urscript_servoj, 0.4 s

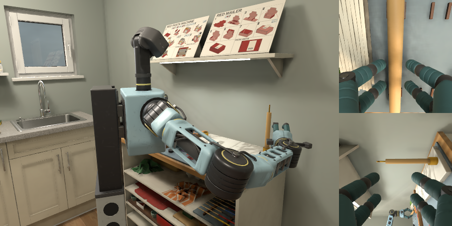R joints 42 68 -52 101 -9 28 -100, 569 -177 1090, 56 83 0, 0 0 -100, 45, tips 19 -31 131, 19 31 131, -19 31 131, -19 -31 131. L joints 27 89 -41 47 99 -79 -17, 302 735 917, 0 0 -100, -90 -44 0, 27, tips 19 22 131, 19 -21 131, -19 -22 131, -19 22 131. Torso joints 718. Base. Camera -85 -911 1368, 25 95 -20, 96 -26 -2
servoj([0.7258, 1.1797, -0.9102, 1.7627, -0.1588, 0.4954, -1.7438]) # right
rq_move(152) # right
set_thumb([0.019, -0.031, 0.131]) # right
set_index([0.019, 0.031, 0.131]) # right
set_middle([-0.019, 0.031, 0.131]) # right
set_ring([-0.019, -0.031, 0.131]) # right
servoj([0.4730, 1.5463, -0.7215, 0.8178, 1.7292, -1.3707, -0.2985]) # left
rq_move(192) # left
set_thumb([0.019, 0.022, 0.131]) # left
set_index([0.019, -0.021, 0.131]) # left
set_middle([-0.019, -0.022, 0.131]) # left
set_ring([-0.019, 0.022, 0.131]) # left
set_torso([0.718])
set_base([0.000, 0.000, 0.0000])

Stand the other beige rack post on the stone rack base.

rq_move(150) # right
servoj([0.4633, 1.5326, -0.7273, 0.8066, 1.7356, -1.3532, -0.3045]) # left
rq_move(217) # left
set_thumb([0.019, 0.016, 0.131]) # left
set_index([0.019, -0.015, 0.131]) # left
set_middle([-0.019, -0.016, 0.131]) # left
set_ring([-0.019, 0.013, 0.130]) # left
set_base([0.000, 0.000, -0.0003])
